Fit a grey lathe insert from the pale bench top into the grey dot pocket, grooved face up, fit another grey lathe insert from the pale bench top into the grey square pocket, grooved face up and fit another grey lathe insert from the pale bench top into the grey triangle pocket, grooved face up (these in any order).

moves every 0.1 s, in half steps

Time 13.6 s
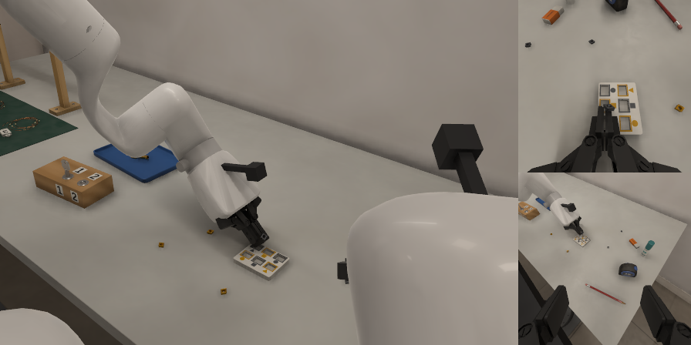C530 R539572332498559581600501502089e441541243 L504631418559567455439500420002e405522397

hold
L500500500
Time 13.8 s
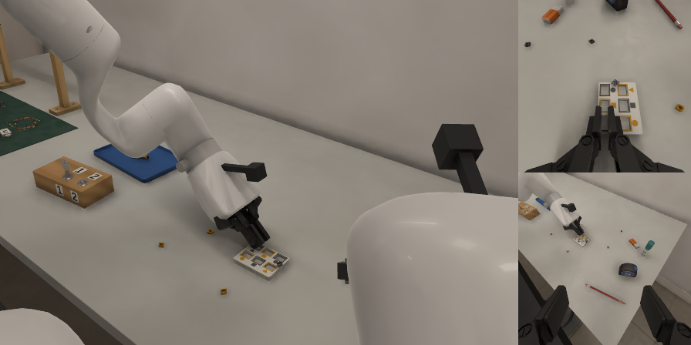C530 R539572332498559581600501502089e441541243 L504631418559567455439500420007e405522397

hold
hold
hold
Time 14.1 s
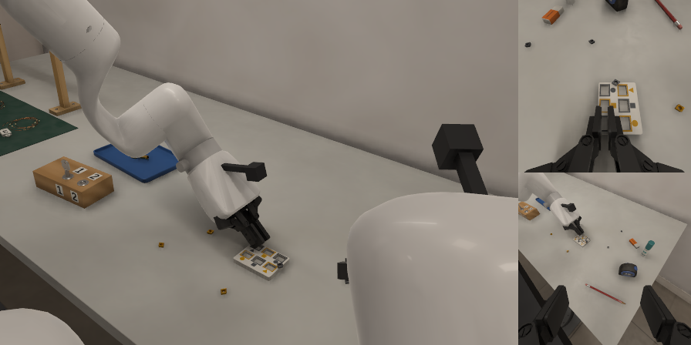C530 R539572332498559581600501502089e441541243 L504631418559567455439500420007e405522397

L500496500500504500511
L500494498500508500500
